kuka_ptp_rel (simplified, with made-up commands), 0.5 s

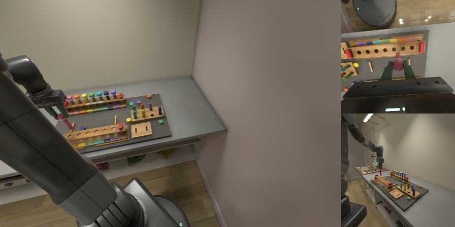R joints -3 26 84 0 70 37, 531 -42 205, 0 -1 -100, 56 83 -1, 28. Torso joints 431. Base. Camera -114 -59 654, 48 -51 -71, -73 -68 0

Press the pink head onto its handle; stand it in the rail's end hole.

PTP_REL {A1 -6.30, A2 4.04, A3 -2.45, A4 -0.01, A5 -1.60, A6 6.30}
GRIP(18.0)
